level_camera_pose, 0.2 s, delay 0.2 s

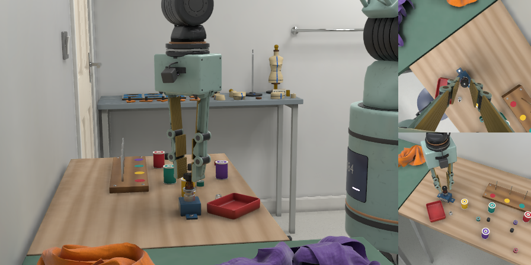R -24 289 1120, 0 100 0, -80 0 60, 35. Camera 389, 0 19 98, 100 1 0
R494572530500600500420500560035

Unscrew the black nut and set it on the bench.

R494572530500600500421500561020
